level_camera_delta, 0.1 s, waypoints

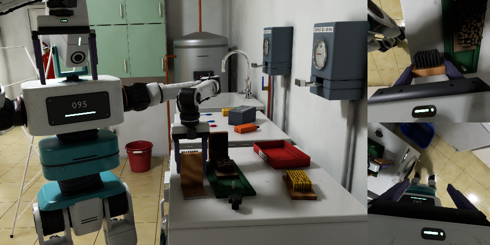R -323 106 926, 0 100 0, -89 0 -46, 128. L 12 460 1096, 0 100 0, 99 0 11, 81. Base. Camera 533, -1 26 97, 100 3 0

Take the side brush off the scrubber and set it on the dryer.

R500500500 L500500500500502500490
